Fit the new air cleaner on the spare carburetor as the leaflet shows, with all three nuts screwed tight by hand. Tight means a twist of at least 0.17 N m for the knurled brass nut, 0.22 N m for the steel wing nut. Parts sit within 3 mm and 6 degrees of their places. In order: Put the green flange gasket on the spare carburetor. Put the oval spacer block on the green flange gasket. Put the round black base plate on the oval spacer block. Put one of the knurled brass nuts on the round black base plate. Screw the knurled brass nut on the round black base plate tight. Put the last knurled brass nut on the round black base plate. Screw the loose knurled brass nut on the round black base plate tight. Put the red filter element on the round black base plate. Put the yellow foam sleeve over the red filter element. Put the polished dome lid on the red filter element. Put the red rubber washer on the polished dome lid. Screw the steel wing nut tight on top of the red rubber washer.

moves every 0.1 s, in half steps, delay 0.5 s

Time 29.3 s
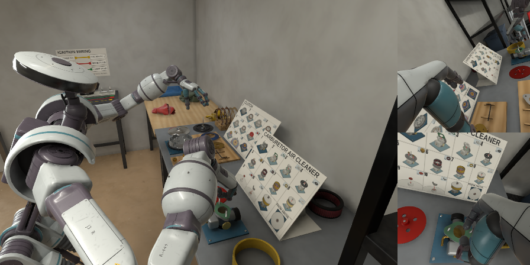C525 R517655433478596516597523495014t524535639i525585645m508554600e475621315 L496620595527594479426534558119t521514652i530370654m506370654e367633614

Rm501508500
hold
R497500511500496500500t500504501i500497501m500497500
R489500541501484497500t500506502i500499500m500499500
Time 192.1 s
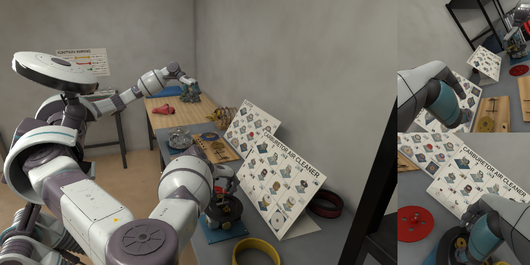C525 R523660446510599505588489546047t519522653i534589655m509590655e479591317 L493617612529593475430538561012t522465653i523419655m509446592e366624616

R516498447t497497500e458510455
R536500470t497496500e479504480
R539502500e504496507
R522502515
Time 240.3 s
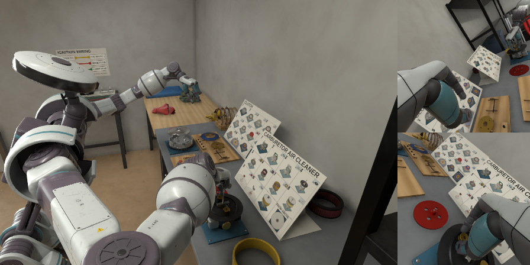C525 R520661443506600507567490574008t522537653i524576654m509554592e471592309 L493618613529593475430538561012t522465653i523419655m509446592e366624616

R510500490499516498500t501524492i504478492m500500496
R510500490499518498500t501528490i504475490m500500496
R510500490500514500500t501530488i504472488m500500496e504494502
Rt501534486i504469486m500501497
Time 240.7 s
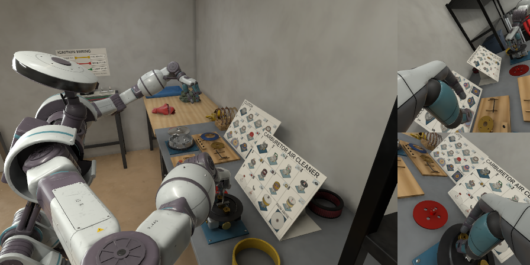C525 R520661443506600507569490572007t523538653i524576655m509554587e471592309 L493618613529592475430538561012t522465653i523419655m509446592e366624616

R510500490499504498500t501533487
Rt502533487m500502499
Rt501533487
R510500490499504498500
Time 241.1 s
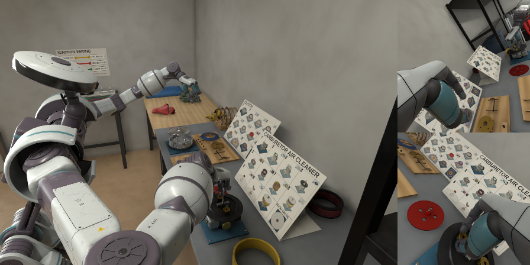C525 R520661442507600507577490563006t524538653i525575654m509554582e472592310 L493618613529592475430538560012t522465653i523419655m509446592e366624616

R510500490499508498500
R509500488499512498500
R511500487500516500500
R511500487500514500500
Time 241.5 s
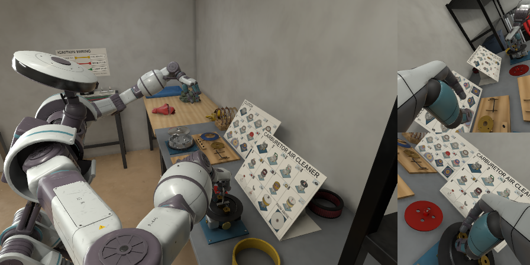C525 R520661442507599507578490562006t525539653i527575654m509556579e472592310 L493618613529592475430538561012t522465653i523419655m509446592e366624616

hold
hold
R510500485497506499500
R512500484497510499500
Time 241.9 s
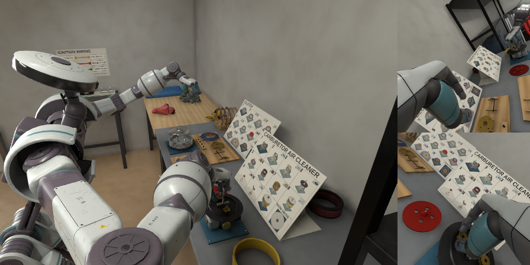C525 R520661442508599506581490557006t525539653i527575654m509556579e473592310 L493618613529592475430538560012t522465653i523419655m509446592e366624616

R512500481499514498500
R512500481499514498500
hold
hold
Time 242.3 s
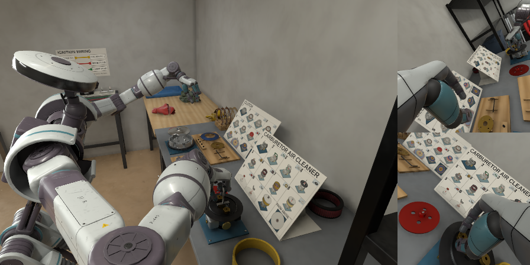C525 R520661442508599506584490553006t524539653i527575654m509556579e473592311 L493618613529592475430538560012t522465653i523419655m509446592e366624616

R511500480497510499500
R511500480497516499500
R511500480500516500500
R510500478500516500500
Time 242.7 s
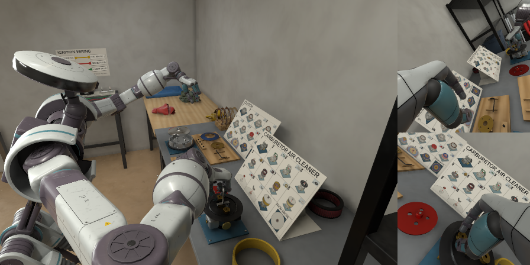C525 R521661442509599505588490547007t524539653i527575654m509556579e474592312 L493618613529592475430538560012t522465653i523419655m509446592e366624616

R509500479497512499500
R510502481
hold
hold
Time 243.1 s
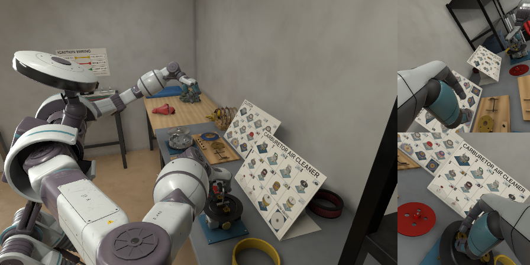C525 R521661442509599505590490542007t524539653i527575654m509556579e475592313 L493618614529592475430538560012t522465653i523419655m509446592e366624616

R507502484e500492500
R506502490
R503502494
R502502496
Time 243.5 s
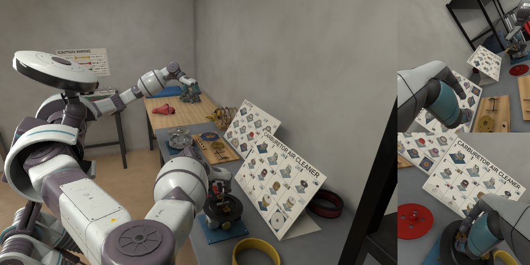C525 R521661442509599505592490537007t525538653i527575654m509556579e476592314 L493618613529592475430538560012t522465653i523419655m509446592e366624616

hold
R503500494
hold
hold
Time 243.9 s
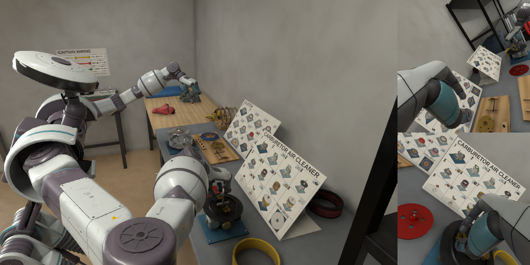C525 R521661442509599504592490537007t524539653i527575654m509556579e477591315 L493618613529592475430538561012t522465653i523419655m509446592e366624616

Rt502526491i501476490
Rt501509498i500492498
Rt500499500i501500500
Ri502501500
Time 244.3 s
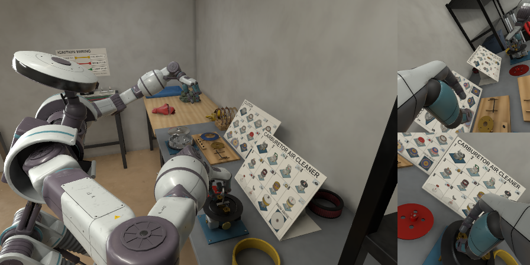C525 R520661442509599504593490537007t523539653i527575654m509556579e478591316 L493618613529592475430538561012t522465653i523419655m509446592e366624616

Ri501501500
Rt499500500
Rt499498500i500502500
Rt499495500i499506500m500499504
Rt499495499i497507499m500498508
